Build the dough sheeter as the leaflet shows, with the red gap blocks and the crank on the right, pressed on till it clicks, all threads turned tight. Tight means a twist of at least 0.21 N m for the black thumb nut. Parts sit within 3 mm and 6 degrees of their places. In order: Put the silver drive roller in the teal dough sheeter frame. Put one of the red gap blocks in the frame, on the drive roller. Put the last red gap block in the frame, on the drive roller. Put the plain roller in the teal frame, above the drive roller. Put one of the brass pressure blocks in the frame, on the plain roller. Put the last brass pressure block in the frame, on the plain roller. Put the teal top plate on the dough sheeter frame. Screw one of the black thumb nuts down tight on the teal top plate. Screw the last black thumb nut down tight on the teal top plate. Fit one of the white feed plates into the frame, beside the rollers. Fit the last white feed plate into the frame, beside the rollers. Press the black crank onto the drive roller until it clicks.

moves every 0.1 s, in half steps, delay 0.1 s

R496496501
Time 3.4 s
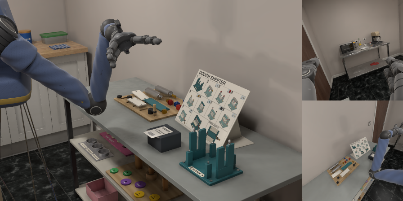C520 R479571588535507407410530468152t500408677i515590678m485590678e420663703

B503504500
B512514500
B522526500
R504496515 B527532500
B526531500
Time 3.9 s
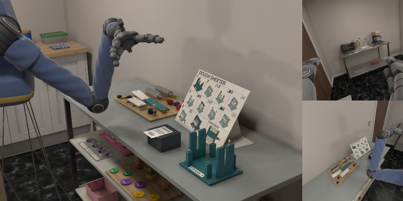C520 R485571600535507407410530468152t500408677i515590678m485590678e425663715

B519522500
B508510500
hold
hold
hold
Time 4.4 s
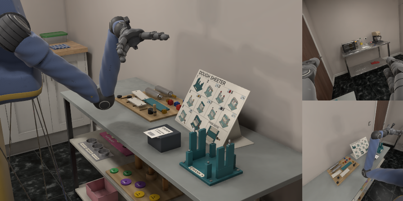C520 R486571605535507407410531469152t500408677i515590678m485590678e428663721

hold
hold
hold
hold
hold
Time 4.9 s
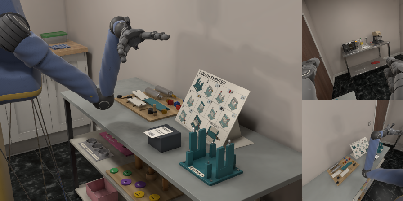C520 R487571606535507407410530468152t500408677i515590678m485590678e428663722

hold
R508478513498494500500t500505500i500495500m500495500
R522458526496488499500t500512500i500488500m500488500
R537436536494482501500
R550426542494476501500t500510499i500490499m500490499
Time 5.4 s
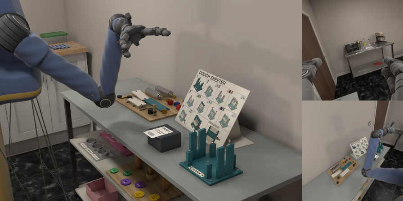C520 R492564610542505409413529461139t500418677i515580679m485580679e431659723

R558422545492472501500t500508499i500490499m500490499
R561424548490472500500t500507500i500489500m500489500
R563426550488470500500t500506500i500488500m500488500e529470492
R562428554484468500500t500506500i500487500m500487500e525480484
R560434556482466499500t500507500i500488500m500488500
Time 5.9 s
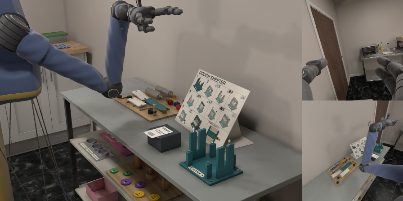C520 R510544623564497423425523437112t500429677i515563678m485563678e440648725

R558440559480466499500t500508500i500488500m500488500
R553450563480466499500t500508500i500488500m500488500
R547462564478466499500t500509500i500488500m500488500
R537476562476468498500t500509500i500488500m500488500
R527490561474468498500t500510500i500488500m500488500
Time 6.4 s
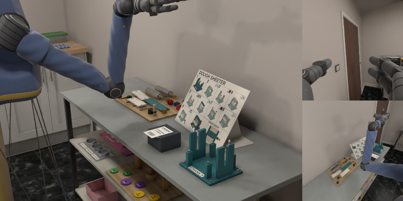C520 R526533642584483449449507414079t500443677i515544678m485544678e442650719

R517502561474470498500t500510500i500495500m500495500
R510512568474470498500t500510500i500495500m500495500e458590403
R504526578474470500500t500512500i500497500m500497500e449594397
R497536585471470502500t500512500
R490544590471470504500t500506499i500494499m500494499
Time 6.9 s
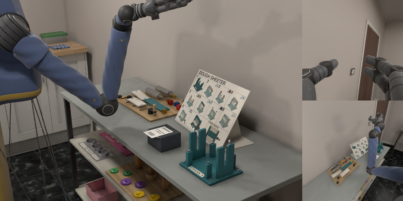C520 R529539662594476477473484405056t500459677i515538678m485538678e431669700

R484548593473472506500t500502500i500499500m500499500
R480554592475472506500t500505499i500496499m500496499
R475558593475472506500t500513498i500492499m500492499
R472562591474472508500t500502500i500499500m500499500e438556365
R468562590474474508500i500503501m500503501e446544364
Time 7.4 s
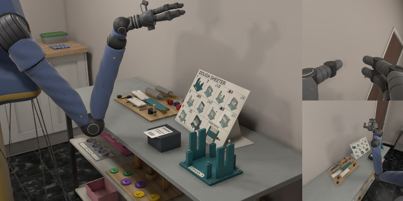C520 R524554686598480504496462408042t500467676i515531677m485531677e415686678

R466562588474476508500
R466562590476474509500
R464562590476474509500i500502500m500502500
R462568587476476509500
R462568587478476509500
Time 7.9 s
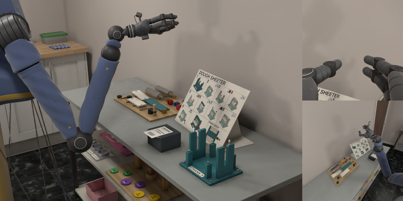C520 R517570706596490524515445418051t500463676i515536678m485536678e406691653

R462568587478474509500
R461570583478474509500e511462360
R461572583476474509500e519456375
R461570583476474509500e531450389
R461572583478474509500e542444401
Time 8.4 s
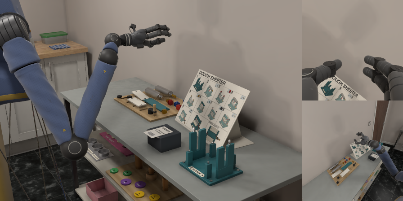C520 R507590730589505546536431437052t500463676i515537678m485537678e407686630

R463574581478474511500e550440415
R463574581476474510500e557436430
R465572582476474510500e564436449
R467574582476472512500e572436467
R471572583476472514500
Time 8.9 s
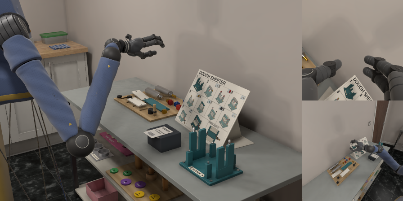C520 R499608749578521559552425459052t500463676i515537678m485537678e419674619

R475572583476474514500
R483572586473474516500
R489568587471474518500
R497562585471476518500
R503558583471478518500
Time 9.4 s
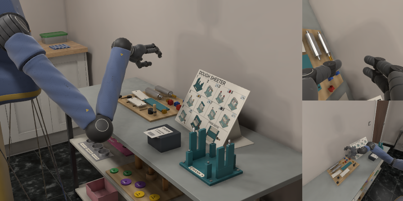C520 R496629773558548566568427493052t500463676i515537678m485537678e440660630

R508554582469480519500
R508550578469484519500
R509544572469486517500e574424584
R508538566471488516500e575404562
R509532560474490514500e576386546
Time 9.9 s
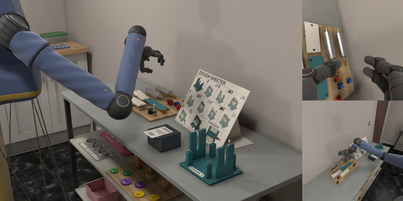C520 R499643793541571557577440520052t500463676i515537678m485537678e460641651

R510532556474492514500e570380545
R510534556473492516500e560382556
R509536558471492516500e552382571
R509538562469492515500e543382586
R511538562469492515500e533382600
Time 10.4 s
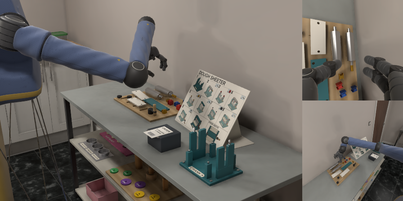C520 R502654808526589538582459539052t500463676i515537678m485537678e476609669

R511538562469494515500e521386615
R509536560470494514500e507396623
R508534556470496512500e495408627
R507526548476496510500e487428613
R504520537483498507500e483450595
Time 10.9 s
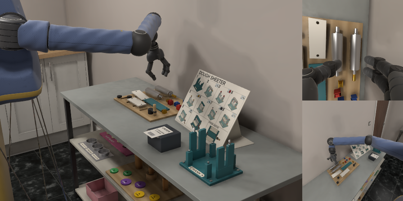C520 R505663820514598516584479550052t500463676i515537678m485537678e477582700

R501510520490498502500e487472557
hold
R498496500500500500500
hold
R498500502t500501500i500498500m500498500
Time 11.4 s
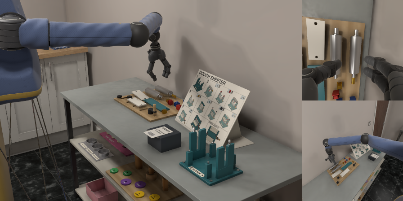C520 R505665823512599512584483551052t500463676i515537678m485537678e476578707

R501514506498500502500t500502500e495496519
R507532509493500507500t500501500e488486541
R515546510491500509500t500503500i500498500m500498500e483478558
R519552511488500510500t500500501i500499500m500499500e474476567
R519554511488500510500e467478580
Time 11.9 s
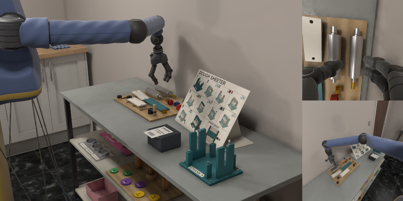C520 R509676825504600504585494552047t500465677i515534678m485534678e472574718

R517552511490500511500t500499500e463484583
R513544508493500507500e470494566
R506538503e479502545
R500534500e486512524
R500526500
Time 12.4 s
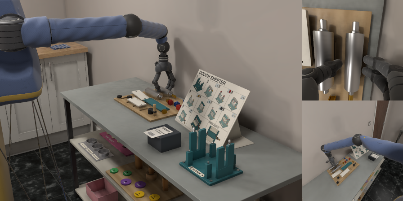C520 R512686826500600500585500552048t500464676i515534678m485534678e466571731

R494524499
hold
hold
Rt500502500i500498500m500498500
Rt500504500i500495500m500495500
Rt500504500
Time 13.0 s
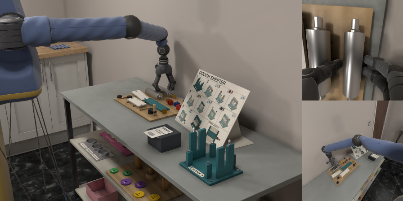C520 R511690826500600500585500552044t500466676i515533678m485533678e466573731

Rt500504500i500495500m500495500
Rt500502500i500499500m500498500
Rt500512497i500491498m500491498
Rt500522493i500483495m500484495
Rt500527490i500479493m500479493
hold
Rt500527490i500478493m500478493
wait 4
R496494501
R494492501
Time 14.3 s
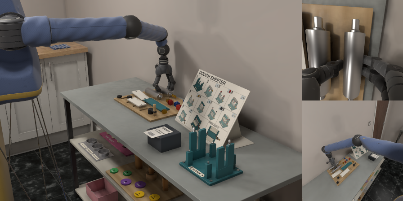C520 R511690826500600500585500552037t500470676i515529678m485529678e466573731

hold
hold
R498490500
R498476500
R498460498e497472504
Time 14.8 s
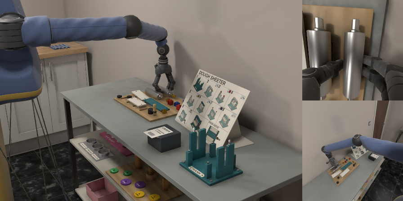C520 R511689826500600500585500552037t500470676i515529678m485529678e466572731

R496448489502500498500e510452485
R494440475503500496500e520452461
R493438454505500495500
R488442435507500491500e540460397
R489442413510502487500e541446375
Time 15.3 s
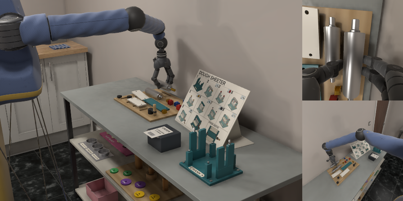C520 R510675817505600504585493552037t500470676i515529678m485529678e474559714

R485446401510500487500e535446364
R486452395510500487500e527460361
R488454395510500489500e520474368
R490458395508500489500e512474370
R490462393506500489500e505476375
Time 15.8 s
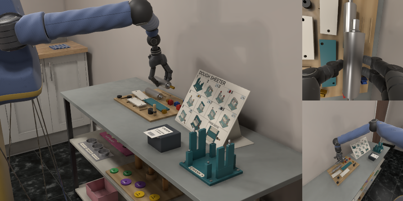C520 R507664790518597513583478551037t500470676i515529678m485529678e481547676

R490466393504500490500e500484385
R494466394502500490500e493480386
R496470392501502492500e489482389
R498470392499502492500e484484390
R501472391497500493500e481486400
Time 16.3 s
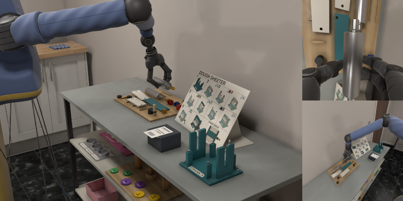C520 R506656761528595516581468549037t500470676i515529678m485529678e478541645

R501474391495500495500e477486399
R505474391e474490407
R506472394494502499500e472492409
R508474394492502501500e469492410
R510476394e465492414
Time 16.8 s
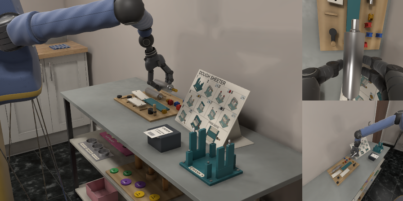C520 R508651731530595512580468550037t500470676i515529678m485529678e471538619

R512478393492500499500e463494413
R513478391492502499500e458484417
R514476393492502499500e456480420
R518478394e455494424
R520480394494500499500e455506424
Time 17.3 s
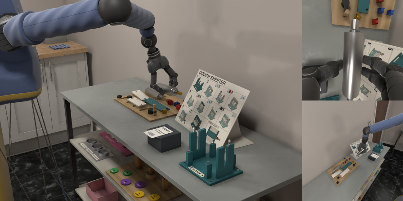C520 R513647701531595507581470551037t500470676i515529678m485529678e459534596

R522480394492502499500e455508426
R523482392492502499500e454512430
R524482394492502499500e453510434
R526482395e453512438
R528482397494500499500e454512442
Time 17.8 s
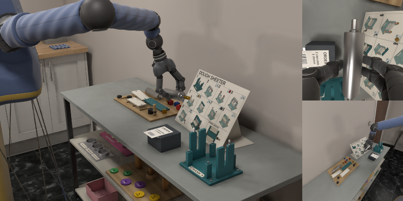C520 R520644672531595502581472552037t500470676i515529678m485529678e446537577

R530484395494500499500e457514449
R532486398e459522451
R536486396498502502500e459522453
R536488396499502504500
R538488399501500504500
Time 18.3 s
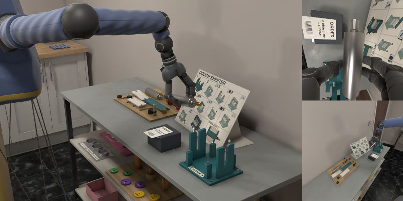C520 R530642644529596500582475552037t500470676i515529678m485529678e435541564

R540490397504500503500
R542492397504500503500
R542494399506498503500
R546496400508498503500e482514483
R548502400510500503500e491512491
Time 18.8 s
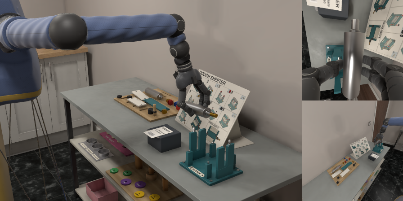C520 R542642616525597506582476552037t500470676i515529678m485529678e427547556

R545506406510500502500e500510498
R539514415510498502500
R530518440508500499500
R516520464504500499500
R506510487
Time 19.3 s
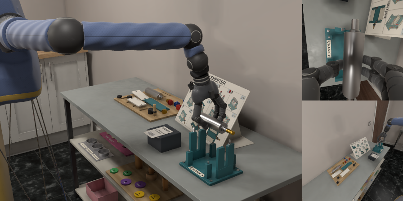C520 R552648596523596515582473550037t500470676i515529678m485529678e427550556

R498498498
hold
hold
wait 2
R497492504
R497492504
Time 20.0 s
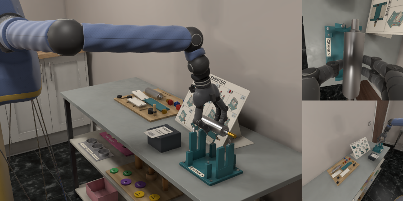C520 R552649596523596514582473551037t500470676i515529678m485529678e427550556

R497492504
hold
hold
hold
R495504503
R495518505
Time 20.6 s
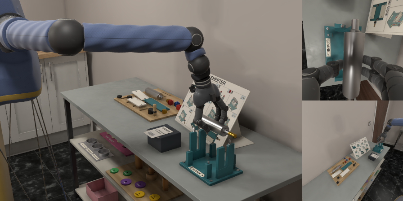C520 R552649596523596514582473551037t500470676i515529678m485529678e427551556

R495528505
R495530505
R493526505
R493520503
R493514503e511506508
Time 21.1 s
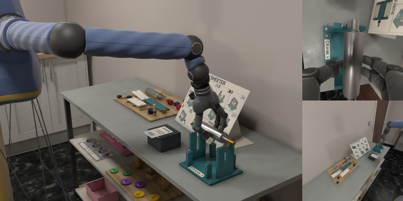C520 R552658597523596514582473551037t500470676i515529678m485529678e428554556

R496512501e509500507
R497512504
R496520501
R496528501
R496534499
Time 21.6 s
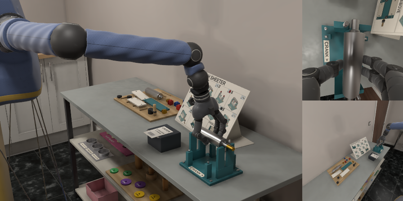C520 R552664597523596514582473551037t500470676i515529678m485529678e429555557

R496536501
R498536502
R496538501
R496536501
R496532501e518510515
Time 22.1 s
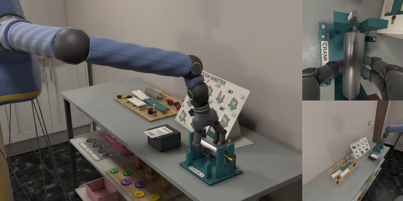C520 R552678597523596514582473551037t500470676i515529678m485529678e431559558

R498526502
R497518504
R496510501
R496500501
hold
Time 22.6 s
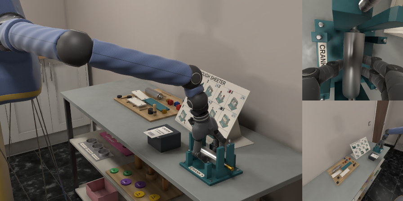C520 R552684597523596514582473551037t500470676i515529678m485529678e432560559

hold
R498498502t500514495i500489497m500489497
Rt500500501i500499500m500499500
Rt500498500i500501500m500501500
Rt500498500i500503500m500503500
Rt500497499i500504500m500504500
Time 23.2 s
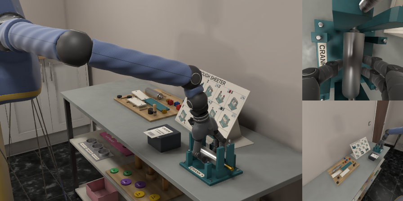C520 R552684598523596514582473551041t500467677i515530678m485530678e432561559

Rt500494500i500508500m500507500
Rt500494500
hold
Rm500502500
hold
R494484499
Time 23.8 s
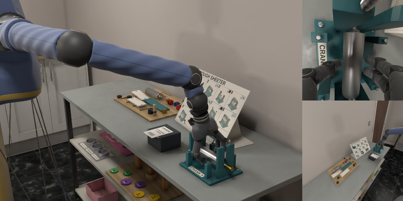C520 R552684597523596514582473551055t500461677i515538678m485537678e432561559

R488462496
R485442494
R481432491
R481428489
R483428491e483482489
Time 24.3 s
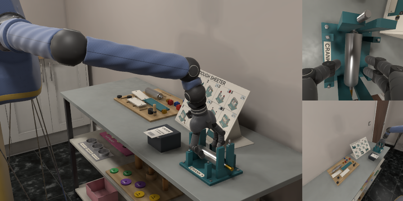C520 R548672595524596514582472551055t500460677i515538678m485538678e426558554

R481426495e485478492
R476420498498500502500
R465420519494500499500t500508500i500492500m500492500
R448430549488500498500t500503500i500498500m500498500
R440446574482500497500t500511497i500491498m500491498
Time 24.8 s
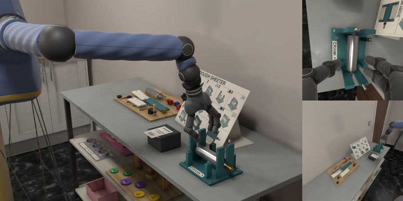C520 R542653596525596512582473551049t500464677i515535678m485535678e418554549

R439460592481498495500t500505500i500495500m500495500e509486507
R442476600483498495500e516480513
R446484603486498496500t500502502i500497501m500497501e529480523
R450490604490498497500t500503500i500497500m500497500e533482525
R452494604492498497500t500513496i500490497m500490497e538482530
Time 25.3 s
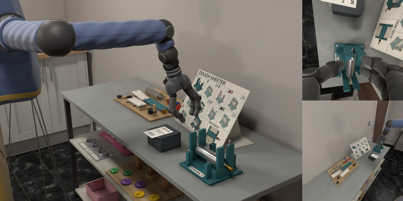C520 R527645620530595497580477556036t500470677i515529678m485528678e423549553

R455496606496496497500t500504499i500497499m500497499e541480535
R459500607t500498501i500501501m500501501
R465502608502496500500i500504502
R469504609504496501500e548488544
R473506609506496501500e549482550
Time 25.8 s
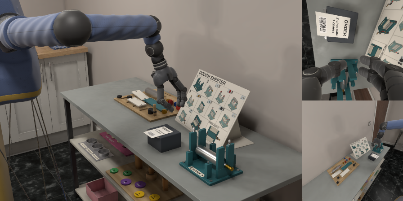C520 R517646649532595496578476558031t500473676i515527678m485526678e436543564

R477506610506494501500m500501500
R481508610506494501500
R483512611506496501500
R487512609506496501500e554492569
R493514608506494501500e552492571
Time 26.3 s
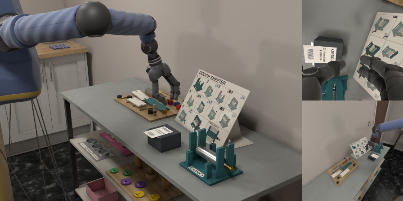C520 R512649678532595501576474560032t500472677i515527678m485527678e451539582

R497514611506494501500e552500573
R499516609506496501500e550508572
R502518608504496501500e549512576
R506518608504496501500e549512588
R509522611500496502500e551508603
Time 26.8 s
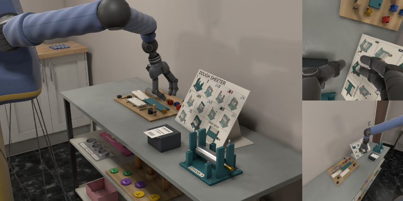C520 R513655710530595506573473563033t500472677i515527678m485527678e465539606

R516522608495496505500e549506613
R520524608491498507500e549508631
R522526607489498506500e543514638
R524528605487498508500e536514645
R527532599485498508500e529518654
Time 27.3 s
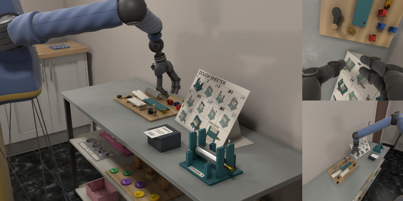C520 R518662736524597499573482566033t500472677i515527678m485527678e478541642

R530534596483500507500
R529540587481500507500
R528544571483500505500e504532644
R519540545488500502500e496512607
R511528520e494498564
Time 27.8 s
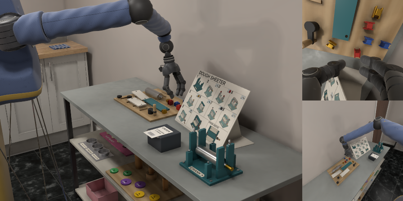C520 R527673758516597484574499567033t500472677i515527678m485527678e480546680

R503510505498500500500
hold
hold
hold
hold
